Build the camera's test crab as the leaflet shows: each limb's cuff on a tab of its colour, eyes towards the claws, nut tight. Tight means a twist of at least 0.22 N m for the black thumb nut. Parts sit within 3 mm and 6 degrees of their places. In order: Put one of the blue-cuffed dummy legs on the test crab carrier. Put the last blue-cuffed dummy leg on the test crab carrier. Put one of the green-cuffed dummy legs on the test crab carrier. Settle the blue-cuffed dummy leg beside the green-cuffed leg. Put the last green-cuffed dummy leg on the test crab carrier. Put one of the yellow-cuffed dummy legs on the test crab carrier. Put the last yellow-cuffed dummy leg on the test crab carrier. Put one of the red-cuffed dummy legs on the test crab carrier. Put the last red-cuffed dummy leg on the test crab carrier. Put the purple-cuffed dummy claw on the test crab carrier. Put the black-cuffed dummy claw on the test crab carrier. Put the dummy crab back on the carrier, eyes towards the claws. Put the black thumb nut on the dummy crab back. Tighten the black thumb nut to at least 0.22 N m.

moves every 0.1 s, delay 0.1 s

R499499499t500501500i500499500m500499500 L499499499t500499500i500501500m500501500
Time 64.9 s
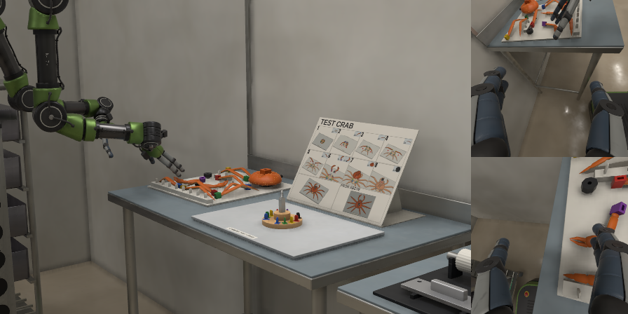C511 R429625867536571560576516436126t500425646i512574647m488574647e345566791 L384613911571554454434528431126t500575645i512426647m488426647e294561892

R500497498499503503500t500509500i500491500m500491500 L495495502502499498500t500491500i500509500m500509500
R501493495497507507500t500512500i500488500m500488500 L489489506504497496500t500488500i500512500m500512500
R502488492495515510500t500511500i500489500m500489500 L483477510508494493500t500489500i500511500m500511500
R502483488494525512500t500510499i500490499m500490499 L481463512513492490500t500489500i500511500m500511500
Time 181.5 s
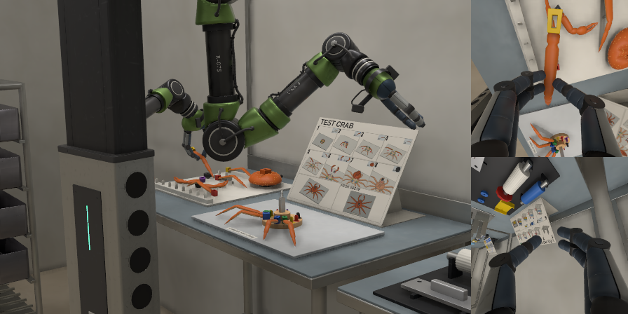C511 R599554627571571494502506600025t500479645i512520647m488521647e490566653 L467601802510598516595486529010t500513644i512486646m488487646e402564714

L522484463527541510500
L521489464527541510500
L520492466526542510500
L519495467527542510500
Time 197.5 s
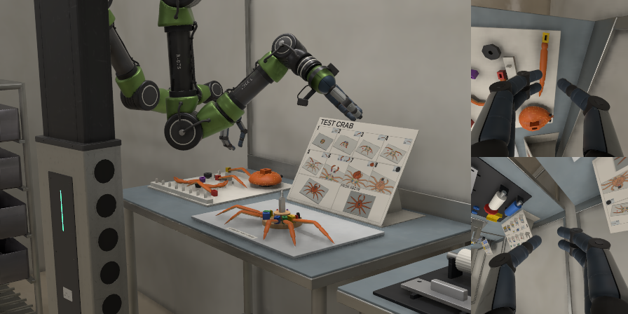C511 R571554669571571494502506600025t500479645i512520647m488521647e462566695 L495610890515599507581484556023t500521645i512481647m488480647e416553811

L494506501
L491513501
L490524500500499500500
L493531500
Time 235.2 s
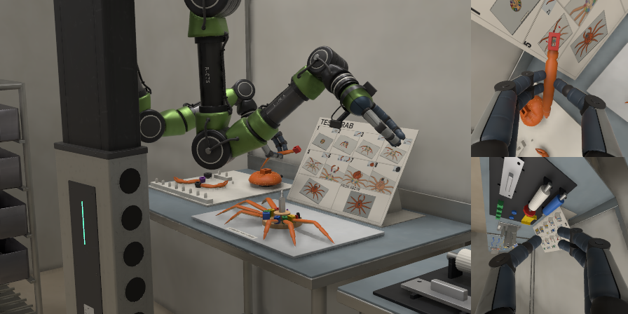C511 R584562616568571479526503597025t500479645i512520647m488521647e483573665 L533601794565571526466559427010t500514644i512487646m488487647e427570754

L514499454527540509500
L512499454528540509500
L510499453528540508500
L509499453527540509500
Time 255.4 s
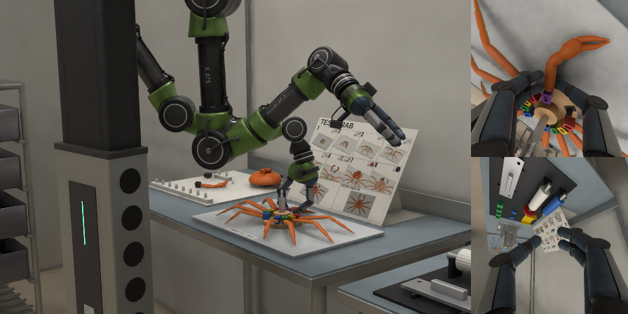C511 R584562616568571480526503597025t500479645i512520647m488521647e483573665 L536632732467594507586533460019t500519645i512482647m488482646e453560740

Lt500501501
hold
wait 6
L501488501t500501500
L502476502499502499500
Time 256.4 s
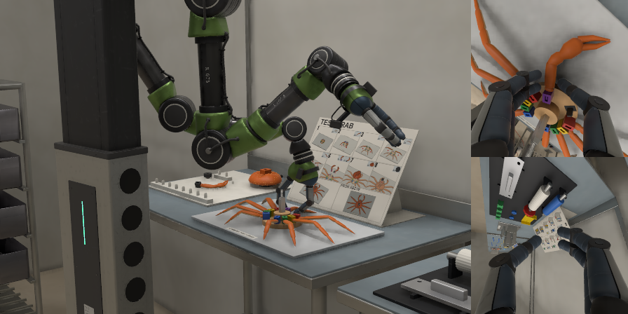C511 R584562616568571480526503597025t500479645i512520647m488521647e483573665 L535632732467594507586533460025t500522646i512480647m488480646e453560740

L498463509496511495500
L490458518493522490500
L481464528491531483500
L474474535492536478500
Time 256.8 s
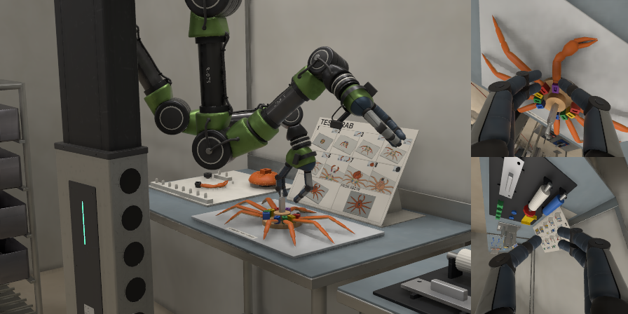C511 R584562616568571480526503597025t500479645i512520647m488521647e483573665 L535620736475597506581525446026t500522646i512480647m488480646e450562742

L471485537495539474500
L471491537499540472500
L472495535503540471500
L473497534508540472500
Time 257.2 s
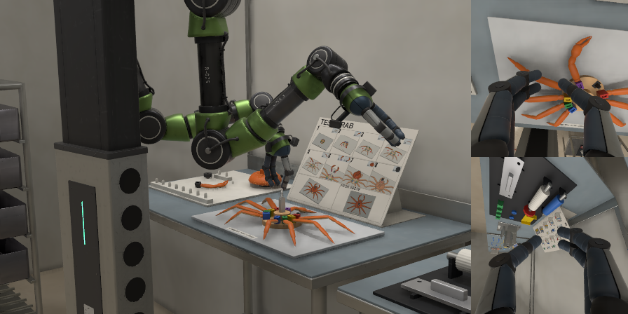C511 R584562616568570480526503597025t500479645i512520647m488521647e483573665 L527615748507600506553501415026t500522646i512480647m488480646e431570746

L474498532513540473500
L475499532517540476500
L475500531521540479500
L475500531525539483500
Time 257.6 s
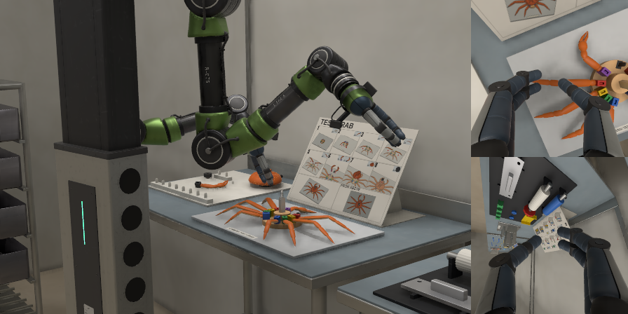C511 R584562616568571480526503597025t500479645i512520647m488521647e483573665 L519614759540591509510505401026t500522646i512480647m488480646e415573746

L476500531529539488500
L476500531532538492500
L477500531533537498500
L477500531534536504500
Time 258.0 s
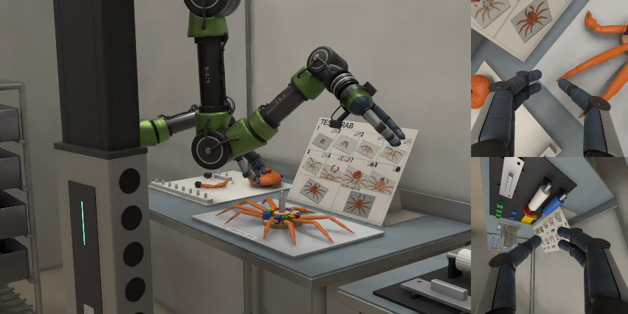C511 R584562616568571480526503597025t500479645i512520647m488521647e483573665 L512614769558580515470538413026t500522646i512480647m488480646e406573743

L478500531535536509500
L479499531535535512500
L479499531534535513500
L479499530534535514500
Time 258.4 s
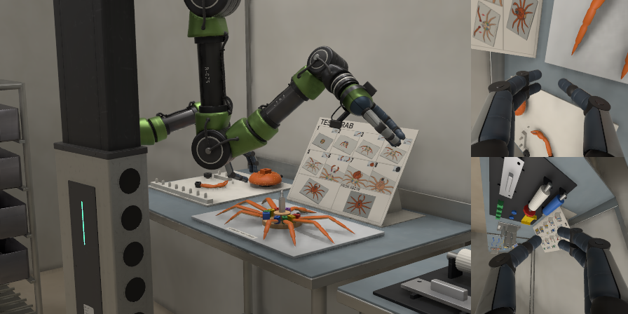C511 R584562616568571480526503597025t500479645i512520647m488521647e483573665 L505614780559578521436561453026t500522646i512480647m488480646e405573742

L479499531533535515500
L478499531533535517500
L479499531532535518500
L479499531531535520500
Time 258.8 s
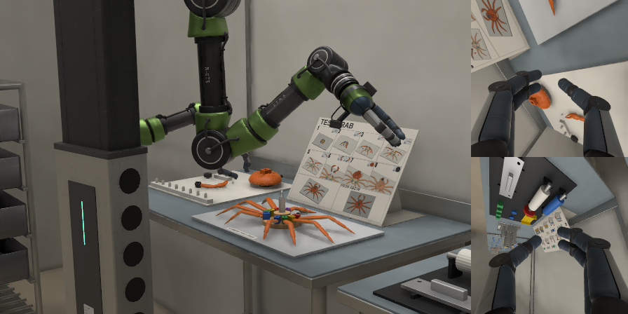C511 R584562616568571480526503597025t500479645i512520647m488521647e483573665 L497614790555579527417556506026t500522646i512480647m488480646e403573742

L480499531528536523500
L479499532524536526500
L480499532520536529500
L480499533516537530500
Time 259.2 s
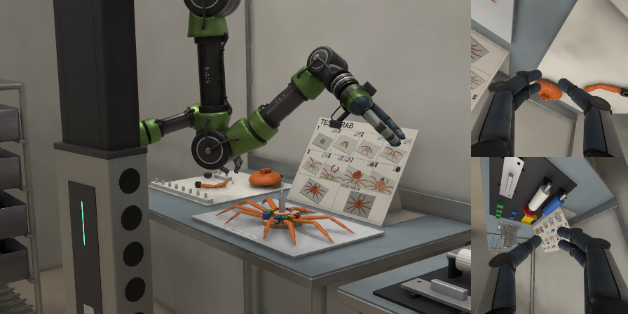C511 R584562616568571480526503597025t500479645i512520647m488521647e483573665 L490614801545584530419524554026t500522646i512480647m488480646e400573741

L480498534511538531500
L479499534507538531500
L478499535502539530500
L478500535498539528500
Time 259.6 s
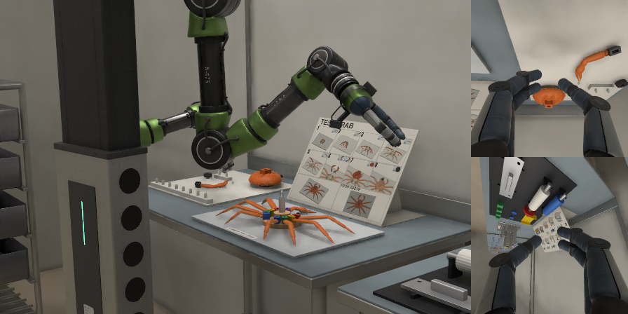C511 R584562616568571480526503597025t500479645i512520647m488521647e483573665 L483615812526594524448492585026t500522646i512480647m488480646e403573741

L478500536494538526500
L477501537492538523500
L476503538490537519500
L475505539489536515500
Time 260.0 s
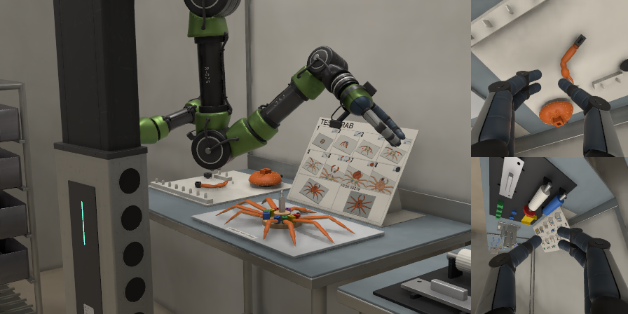C511 R584562616568571480526503597025t500479645i512520647m488521647e483573665 L476615824505599510493491599026t500522646i512480647m488480646e408573745

L476514535489534510500
L479522530491530506500
L485528519495521503500
L491527510498511501500
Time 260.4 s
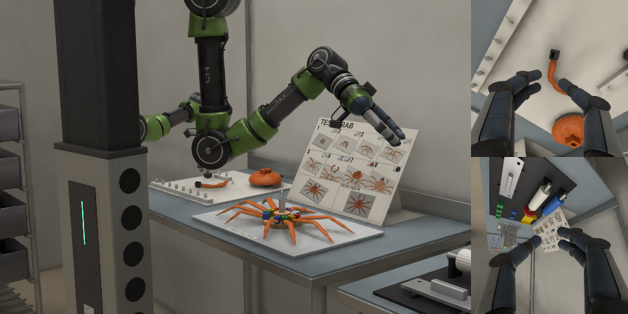C511 R584562616568571480526503597025t500479645i512520647m488521647e483573665 L468621835494600497531504595026t500522646i512480647m488480646e413573751

L496519503
L498510500
hold
hold
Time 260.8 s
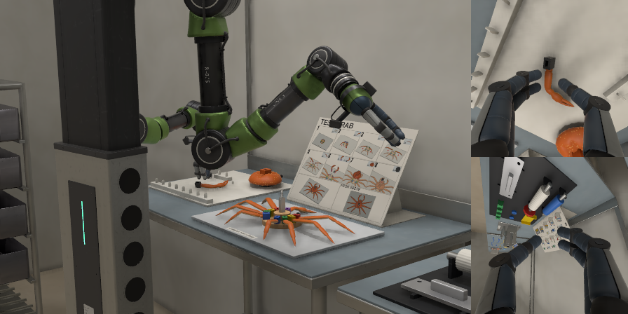C511 R584562616568570480526503597025t500479645i512520647m488521647e483573665 L467627836493600497536506593026t500522646i512480647m488480646e413572752

hold
L498508499
L498516498
L497522498499500500500
L498521499
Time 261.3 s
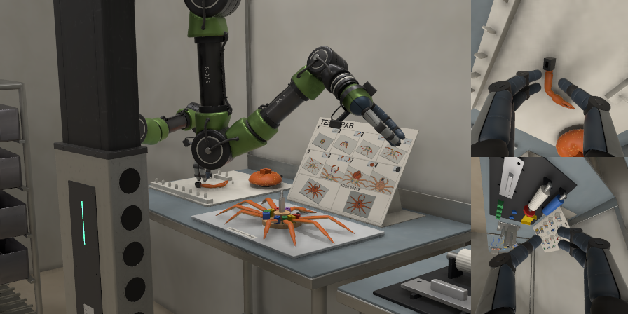C511 R584562616568570480526503597025t500479645i512520647m488521647e483573665 L467629836493600497536505593026t500522646i512480647m488480646e413572752

L498515499
hold
hold
Lt500495500i500504500m500504500
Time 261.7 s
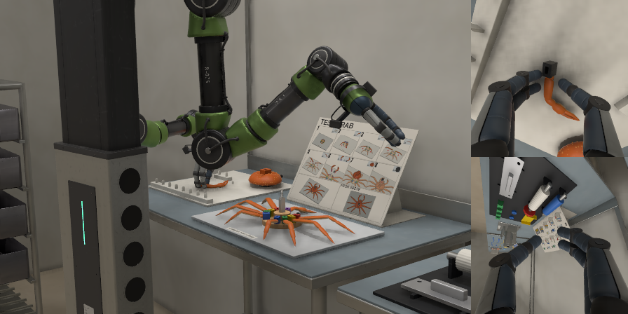C511 R584562616568570480526503597025t500479645i512520647m488521647e483573665 L466635836493600496536506593025t500522646i512480647m488480646e413572752

Li500505500
Lt500495500i500505500m500505500
Lt500495500i500505500m500505500
Lt500495500i500505500m500505500
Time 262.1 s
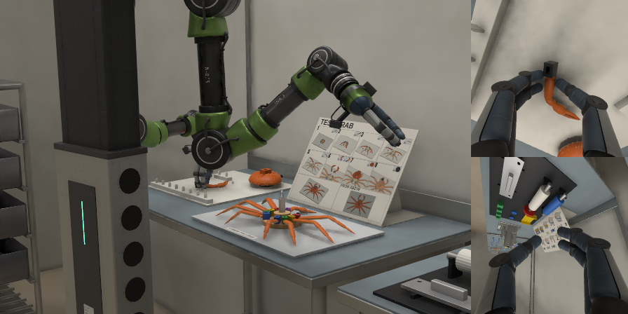C511 R584562616568570480526503597025t500479645i512520647m488521647e483573665 L466635836494600496536506593017t500518646i512484647m488483646e413572752

Lt500495500i500505500m500505500
Lt500496499i500503499m500503499
Lt500488494i500509496m500509496
Lt500480489i500515493m500515493
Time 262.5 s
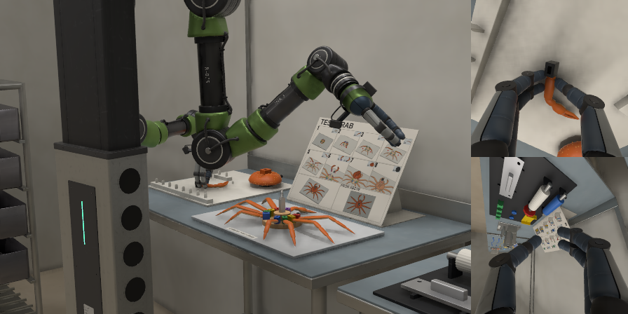C511 R584562616568570480526503597025t500479645i512520647m488521647e483573665 L466635836494600496536506593012t500516646i512486647m488486647e413572752

Lt500478488i500517492m500517492
hold
Lt500480490m500517493
hold
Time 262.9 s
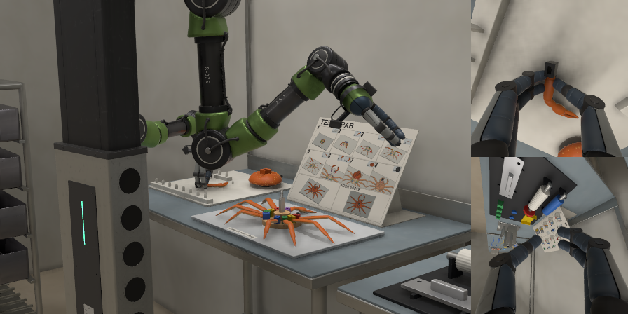C511 R584562616568571480526503597025t500479645i512520647m488521647e483573665 L466635836493600496536506593008t500513644i512488646m488487646e413572752

hold
L499488500
L500475498501500500500
L505458491502499499500
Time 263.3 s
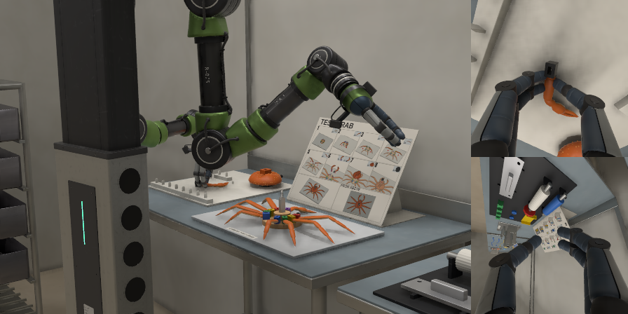C511 R584562616568570480526503597025t500479645i512520647m488521647e483573665 L466633836493600496536506593008t500513644i512488646m488487646e413572752

L512449480504498496500
L521453463509497490500
L529464449513496484500
L532478441516495478500
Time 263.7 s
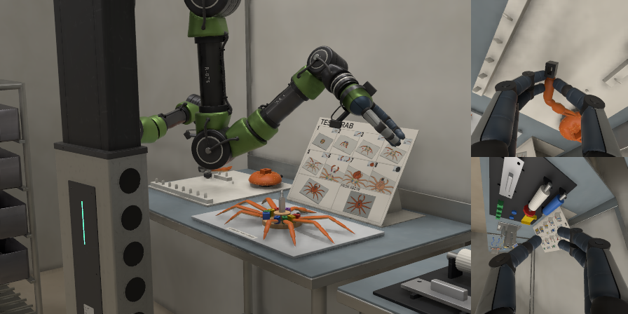C511 R584562616568570479526503597025t500479645i512520647m488521647e483573665 L471618829500600503534497594008t500513644i512488646m488487646e410573748

L533487440517495474500
L531494444515495473500
L530497448512496473500
L529500450508497474500
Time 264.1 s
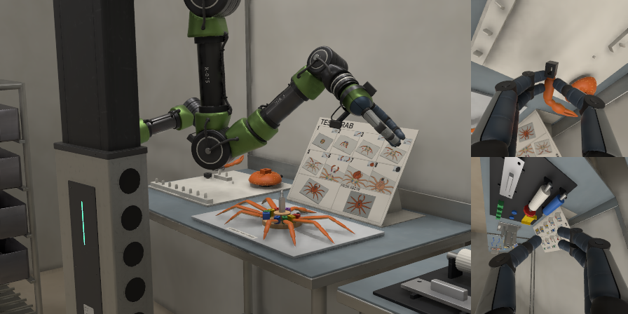C511 R584562616568570480526503597025t500479645i512520647m488521647e483573665 L483614810526594522523471593008t500513644i512488646m488487646e394572735

L530501450505498475500
L533501445499498477500
L537501441494498480500
L540500436488497484500
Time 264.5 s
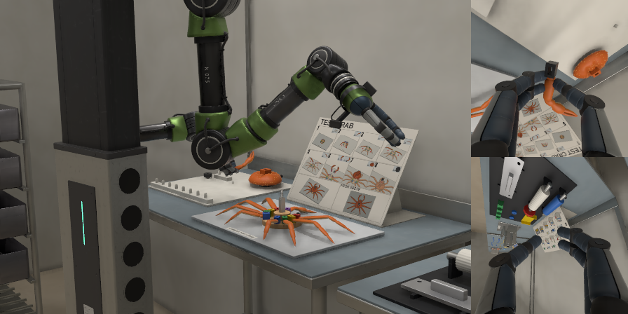C511 R584562616568570479526503597025t500479645i512520647m488521647e483573665 L494613793549582528511462592008t500513644i512488646m488487646e383570735

L543500434485497488500
L544500433482497492500
L544500433480498496500
L544500434478498504500
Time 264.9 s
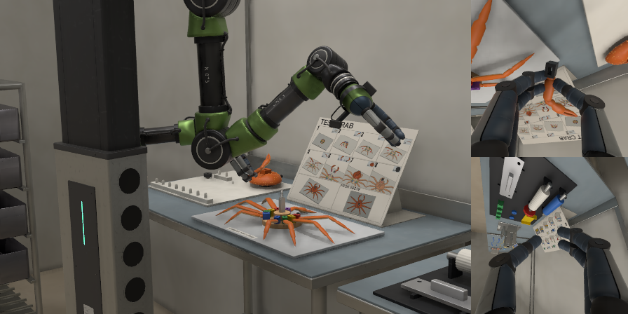C511 R584562616568570479526503597025t500479645i512520647m488521647e483573665 L509614771560578518503476597008t500513644i512488646m488487646e388571742

L544499435476499513500
L544499437475499523500t500480491m500518492
L543499439475500530500
L543499440476501535500
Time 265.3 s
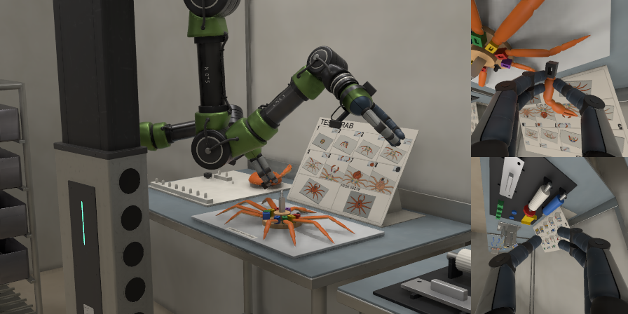C511 R584562616568570479526503597025t500479645i512520647m488521647e483573665 L524614750547588498502502600008t500513644i512488646m488487646e408573743

L542499441478501537500
L541500442481501535500
L538503445485500531500
L531511453489500523500
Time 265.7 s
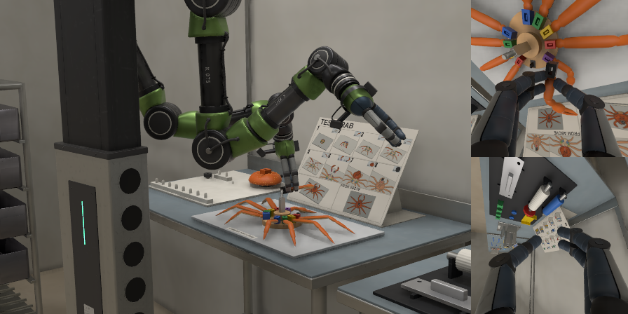C511 R585562616568571479526503597025t500479645i512520647m488521647e483573665 L538616729510596475496525597008t500513645i512489645m488488646e443565738

L523519464493499515500
L513525478496499508500
L505525489
L500518496
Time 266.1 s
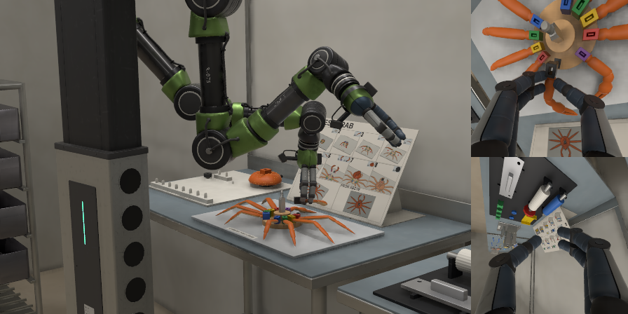C511 R584562616568571480526503597025t500479645i512520647m488521647e483573665 L546622718493594467490532594008t500513645i512489645m488488646e466551733

hold
hold
hold
hold
L498500500502500499500
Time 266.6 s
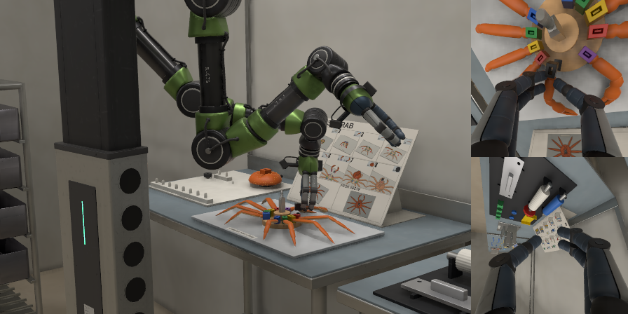C511 R584562616568571480526503597025t500479645i512520647m488521647e483573665 L546626717493594467490532594008t500513645i512489645m488488646e468549733

L498501500505499497500
L497503500506499497500
L498504500
L498505500
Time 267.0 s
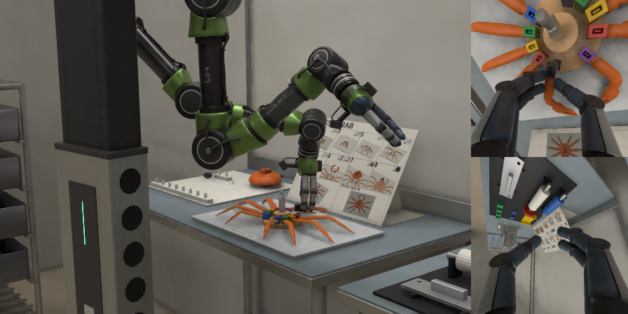C511 R584562616568571480526503597025t500479645i512520647m488521647e483573665 L545626717495595471490529595008t500513645i512489645m488488646e467550732

L499506500
L499507500
L499507500
L499507500
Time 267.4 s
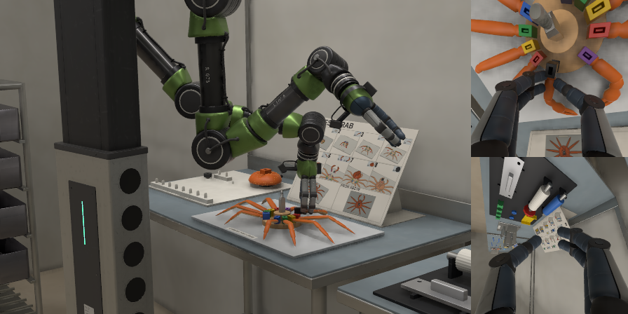C511 R584562616568571480526503597025t500479645i512520647m488521647e483573665 L545629717495596472490527596008t500513645i512489645m488488646e467550731

L498506500
L498506500
L498505500
Li500514494
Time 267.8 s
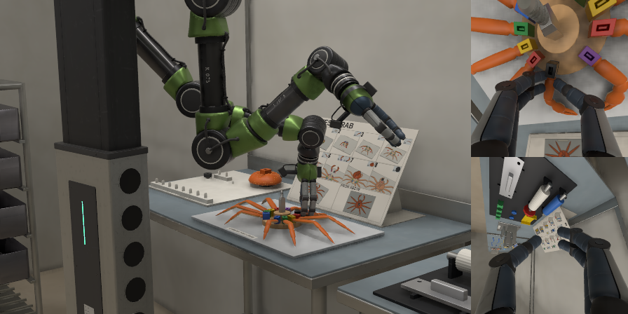C511 R584562616568571480526503597025t500479645i512520647m488521647e483573665 L545631717495596472490527596008t500513645i512489645m488488646e468549731

hold
hold
L499499500
hold
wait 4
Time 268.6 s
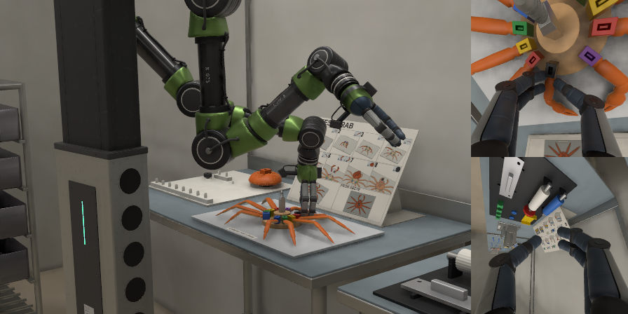C511 R584562616568571480526503597025t500479645i512520647m488521647e483573665 L546632717495596472490527596008t500513645i512489645m488488646e468549731

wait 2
Lt500482492i500512496m500515494
Lt500492497i500505498m500506498
Lt500501500i500499500m500499500
Lt500502500i500498500m500498500
Lt500503500i500497500m500497500
Lt500503500i500497500m500497500
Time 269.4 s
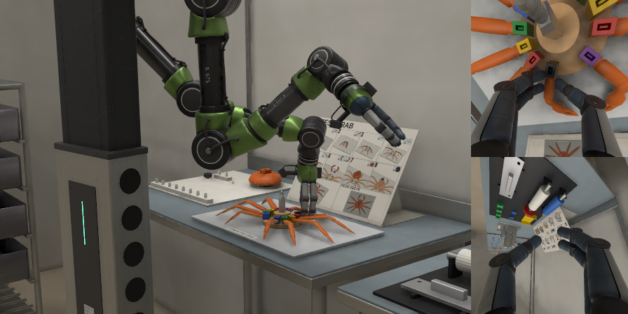C511 R584562616568571480526503597025t500479645i512520647m488521647e483573665 L546632717495596472490527596013t500516645i512486646m488485646e468549731

hold
Lt500502500i500498500
Li500498500m500498500
Lt500502500i500497500
hold
Li500498501
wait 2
L498490504t500507500i500493500m500492500
L498479508500498499500t500508500i500492500m500491500
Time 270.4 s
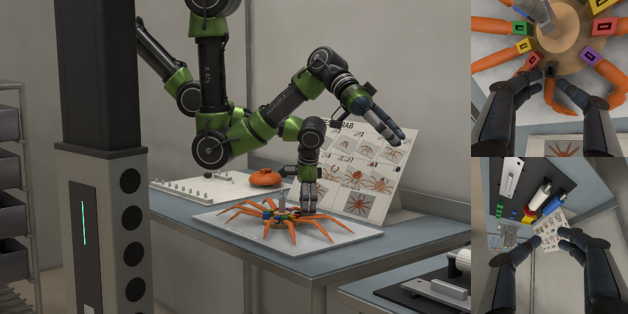C511 R584562616568571480526503597025t500479645i512520647m488521647e483573665 L546632717495596472490527596022t500520645i512481647m488482646e468549731

L496467519502489498500
L493460529503478495500
L489460538504468490500
L487465543504462484500
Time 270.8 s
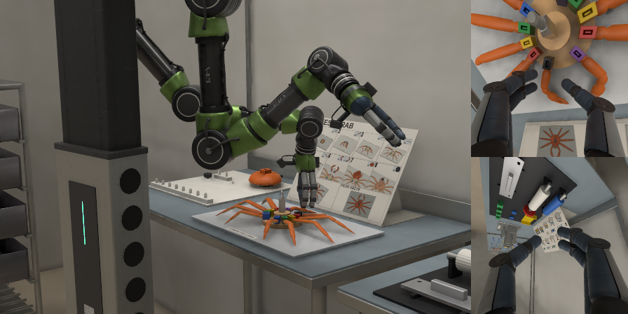C511 R584562616568571480526503597025t500479645i512520647m488521647e483573665 L545623722500596474481526595038t500528645i512473647m488473646e463553734

L486474545504459480500
L486482547502458477500
L486489546499458476500
L487493546496458475500
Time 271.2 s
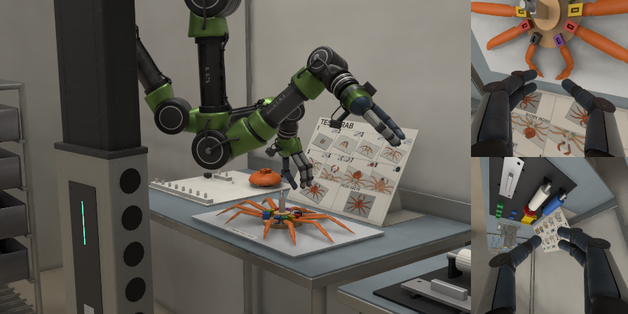C511 R584562616568571480526503597025t500479645i512520647m488521647e483573665 L542613737530594485447530579038t500528645i512473647m488473646e449563739

L487495546493459476500
L488497546489459477500
L488498547485459481500
L488499547481459484500
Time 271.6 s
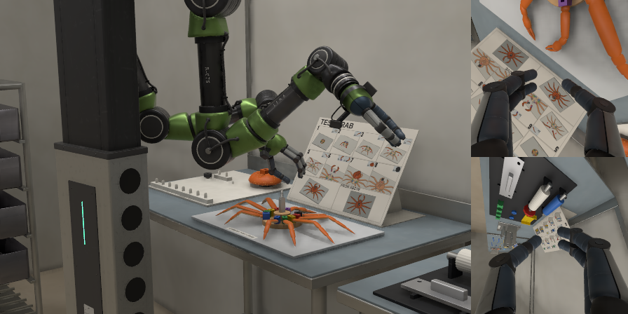C511 R584562616568571480526503597025t500479645i512520647m488521647e483573665 L539611753559581501428552545038t500528645i512473647m488473646e433569743

L489499548478459488500
L489500548476459491500
L489500548474460493500
L489500548473460493500
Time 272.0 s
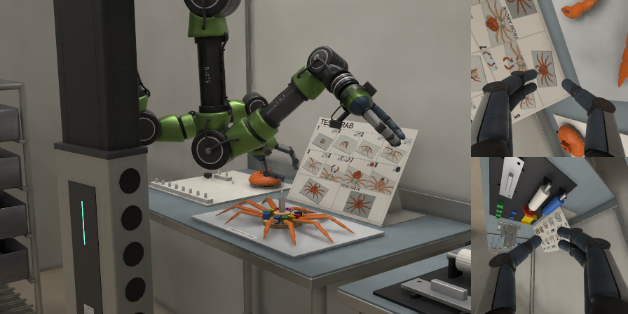C511 R584562616568571480526503597025t500479645i512520647m488521647e483573665 L536611769568572513428569495038t500528645i512473647m488473646e426571747

L489499548473461493500
L490499548473461493500
L490498548473461495500
L490499548473461499500
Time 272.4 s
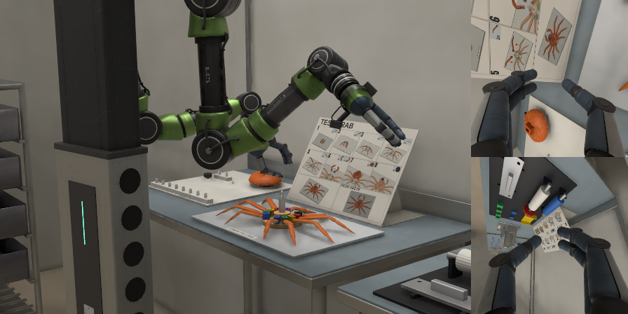C511 R584562616568571480526503597025t500479645i512520647m488521647e483573665 L532611785565572522447564444038t500528645i512473647m488473646e425571751

L491499547473461504500
L492498547472462509500
L492498546473462513500
L492498547474463516500
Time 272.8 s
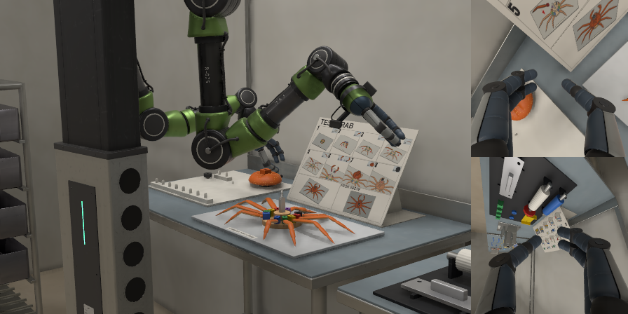C511 R584562616568570480526503597025t500479645i512520647m488521647e483573665 L529611801553581525481540410038t500528645i512473647m488473646e430569758

L492498548476463519500
L492498549477463520500
L492499551480462521500
L491500553483463521500
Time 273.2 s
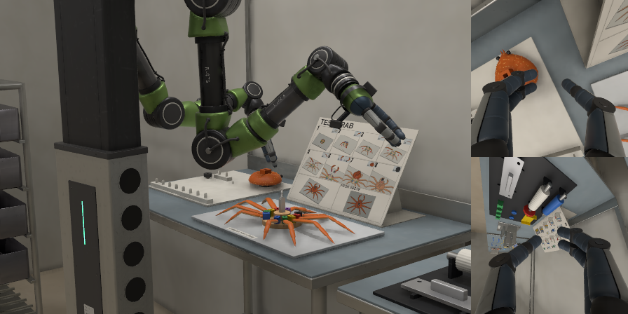C511 R584562616568571480526503597025t500479645i512520647m488521647e483573665 L526611817526595516517511402038t500528645i512473647m488473646e441561772

L490502553487466517500
L490504550492471512500
L491509539496480507500
L493512527499488503500
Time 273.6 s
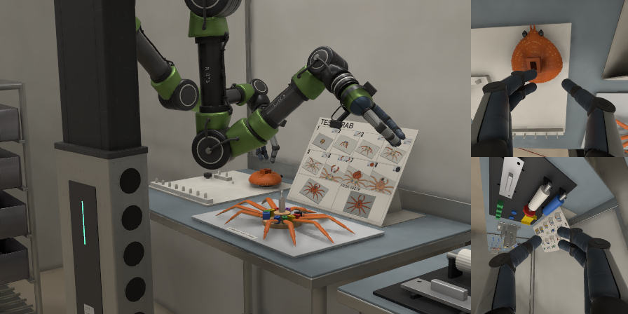C511 R584562616568571480526503597025t500479645i512520647m488521647e483573665 L523612834501600503553502415038t500528645i512473647m488473646e451549787

L496510514
hold
hold
hold
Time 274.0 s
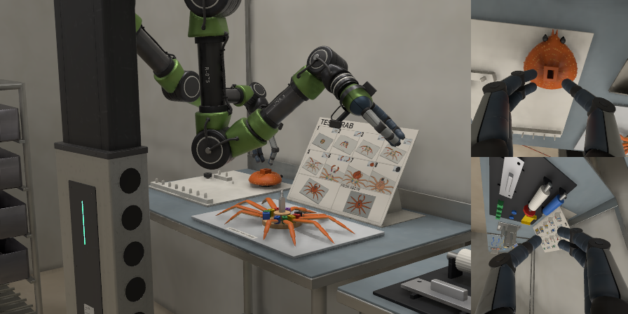C511 R584562616568570480526503597025t500479645i512520647m488521647e483573665 L522615841498600502562503421038t500528645i512473647m488473646e453544792

hold
L499507499501501500500
L500515498
L500520498
L499519499
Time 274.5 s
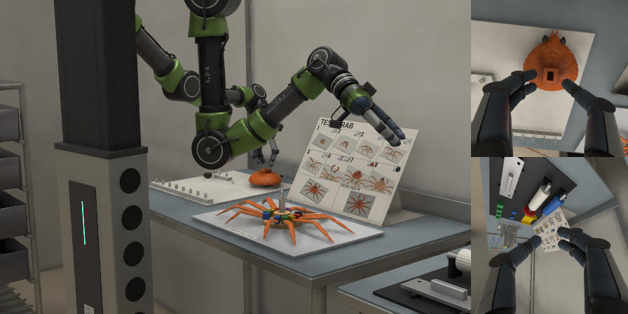C511 R584562616568570480526503597025t500479645i512520647m488521647e483573665 L522618841498600503561503421038t500528645i512473647m488473646e453544792

L499513499
L498507499
hold
Lt500497500i500504500m500503500
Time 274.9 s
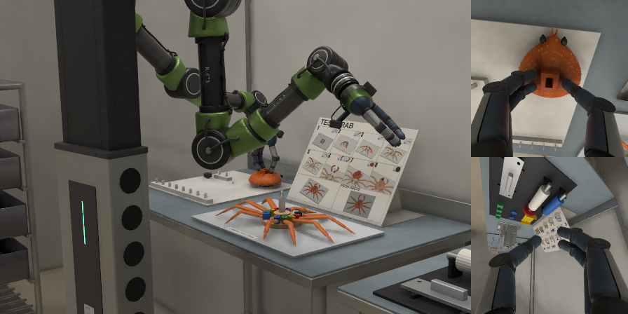C511 R584562616568571480526503597025t500479645i512520647m488521647e483573665 L522623841498600503561504421038t500528645i512473647m488473646e454542793

Lt500496501i500505500m500504501
Lt500496500i500505500
L498500500501500500500t500495500i500505500m500504500
Lt500494500i500505500m500506500
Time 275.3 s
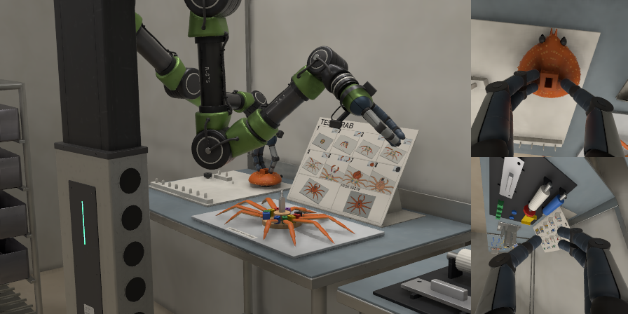C511 R584562616568570480526503597025t500479645i512520647m488521647e483573665 L522623841498600503561504421033t500526646i512477647m488476647e454542793

Li500501500m500506500
Lt500494500m500501500
L498501499t500494499m500500499
Lt500493499i500500499
Lt500493499
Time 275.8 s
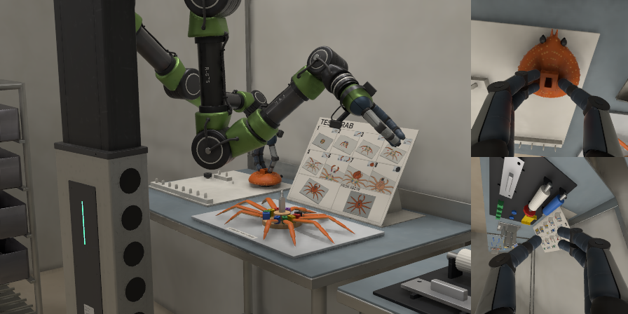C511 R584562616568571480526503597025t500479645i512520647m488521647e483573665 L522623841499600504561504421027t500521646i512477647m488477647e454543793

hold
Lt500494500
Lt500493498i500505499m500506499
Lt500481491i500516495m500516495
Lt500470483i500525490m500526490
Lt500468481i500527489m500527488
Lm500527489
